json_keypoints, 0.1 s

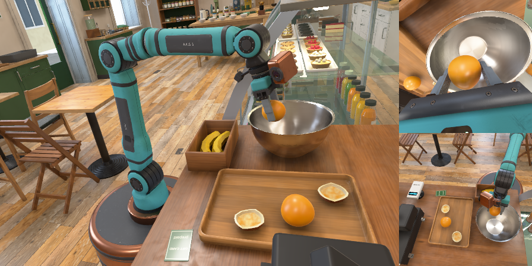R 686 -160 1045, 26 -6 -96, 20 98 0, 66. Camera 716 -955 1394, -30 84 -45, 95 27 -14
{"arm": {"points": [654.6, -153.6, 1160.4, 677.1, -202.4, 1044.8, 694.5, -118.1, 1044.6]}}

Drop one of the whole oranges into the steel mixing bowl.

{"arm": {"points": [659.9, -142.4, 1130.1, 682.8, -188.9, 1014.5, 699.2, -109.1, 1014.3]}}
